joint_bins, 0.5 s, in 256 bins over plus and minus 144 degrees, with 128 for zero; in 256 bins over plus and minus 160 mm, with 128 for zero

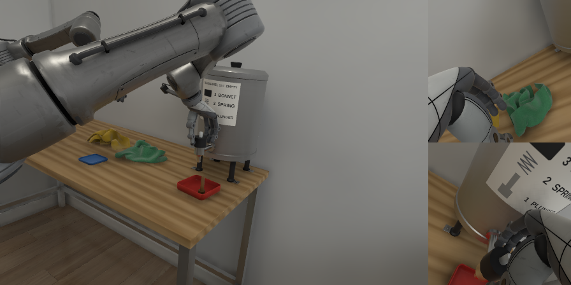R joints 115 45 -108 83 -94 58 -108, 711 -78 978, 0 -1 -100, 99 -12 0, 52, tips 13 17 134, 25 85 135, 6 85 135, -11 85 132. L joints 79 68 -43 106 -111 101 -116, 602 242 1072, 0 0 -100, -97 -26 0, 36, tips 14 -25 134, 25 -76 135, 6 -77 135, -11 -77 131. Torso joints 604. Camera 39 -595 1226, 79 54 -29, 58 -81 10

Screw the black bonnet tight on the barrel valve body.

126 130 130 129 129 124 119 127 128 128 128 128 128 128 128 128 128 128 128 128 128 128 128 128 128 128 128 89 128 128 128 128 128 128 128 128 128 128 128 128 128
